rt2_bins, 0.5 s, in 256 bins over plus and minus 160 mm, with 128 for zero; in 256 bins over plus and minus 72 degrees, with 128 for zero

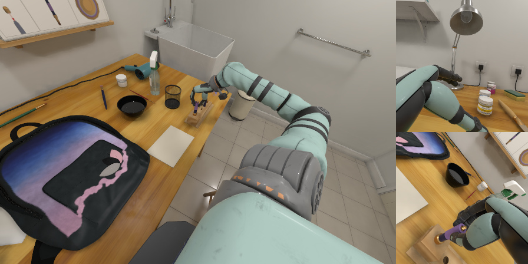R 389 -523 122, 1 2 -100, 97 26 2, 8, tips 13 29 104, 20 50 105, 5 49 105. L 341 449 119, 74 -52 -43, -67 -62 -41, 81, tips 13 10 103, 18 -89 104, 3 -89 105. Base. Head -55 43. Camera 149 -68 533, 26 -60 -76, -80 -57 18

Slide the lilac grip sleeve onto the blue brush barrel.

0 129 127 144 128 128 125 203 128 118 130 129 136 129 128 136 129 128 128 128 128 128 128 0 128 128 128 128 128 128 128 128 128 128 128 128 128 128
